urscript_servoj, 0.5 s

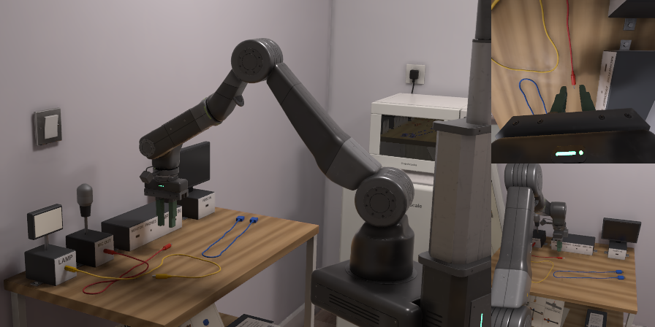R joints -30 53 68 0 59 92, 611 245 79, 0 0 -100, 88 47 0, 24. Torso joints 495. Base. Camera -969 1213 667, 77 -60 -22, -61 -79 1
servoj([-0.5255, 0.9319, 1.1807, 0.0037, 1.0280, 1.6100])
rq_move(200)
set_torso([0.495])
set_base([0.000, 0.000, 0.0000])

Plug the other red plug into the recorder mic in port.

servoj([-0.5247, 1.0023, 1.1892, 0.0036, 0.9493, 1.6075])
set_base([0.000, 0.000, -0.0001])
